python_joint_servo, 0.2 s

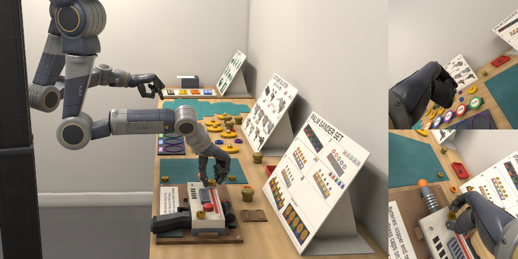R joints 39 -2 -26 93 22 -61 -40, 445 -218 63, 0 0 -100, 94 35 0, 31, tips 15 24 125, 24 69 125, 6 70 126, -10 40 66, -22 39 59. L joints 26 -20 16 112 79 -58 -79, 410 275 220, 62 -16 -76, -74 20 -65, 0, tips 21 -44 80, 17 -48 125, 6 -44 74, -10 -40 66, -22 -39 59. Torso joints 797. Base. Camera -35 -1525 614, 30 92 -27, 95 -30 1
right.servo_j([0.689, -0.035, -0.447, 1.618, 0.377, -1.066, -0.698])
right.gripper.move(0.031)
right.move_thumb(0.015, 0.024, 0.125)
right.move_index(0.024, 0.069, 0.125)
right.move_middle(0.006, 0.070, 0.126)
right.move_ring(-0.010, 0.040, 0.066)
right.move_little(-0.022, 0.039, 0.059)
left.servo_j([0.454, -0.352, 0.281, 1.959, 1.370, -1.006, -1.371])
left.gripper.move(0.000)
left.move_thumb(0.021, -0.044, 0.080)
left.move_index(0.017, -0.048, 0.125)
left.move_middle(0.006, -0.044, 0.074)
left.move_ring(-0.010, -0.040, 0.066)
left.move_little(-0.022, -0.039, 0.059)
torso.move(0.797)
base.move(0.000, 0.000, 0.000)

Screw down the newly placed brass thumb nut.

right.servo_j([0.695, 0.125, -0.419, 1.473, 0.637, -1.304, -1.169])
right.gripper.move(0.029)
right.move_thumb(0.015, 0.026, 0.125)
right.move_index(0.024, 0.068, 0.125)
right.move_middle(0.006, 0.067, 0.126)
right.move_ring(-0.010, 0.040, 0.065)
left.servo_j([0.454, -0.352, 0.281, 1.959, 1.369, -1.005, -1.371])
left.move_thumb(0.021, -0.044, 0.081)
left.move_index(0.017, -0.048, 0.124)
left.move_middle(0.006, -0.044, 0.075)
left.move_little(-0.022, -0.039, 0.060)
